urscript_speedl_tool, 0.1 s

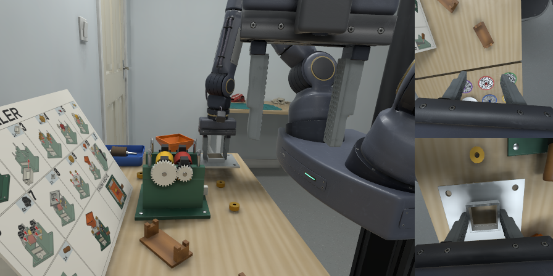R 41 284 813, 0 100 0, -99 0 -14, 53. L 82 53 237, 0 100 0, 99 0 -12, 60. Base. Camera 345, 2 27 96, 100 -6 0

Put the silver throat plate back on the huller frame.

speedl(in_tool([0.060, 0.045, -0.214, 0.00, 0.00, 0.00]), a=5) # right
rq_move(154) # right
speedl(in_tool([0.000, 0.000, 0.000, 0.00, 0.00, 0.00]), a=5) # left
rq_move(117) # left
set_base([0.000, 0.000, 0.00])
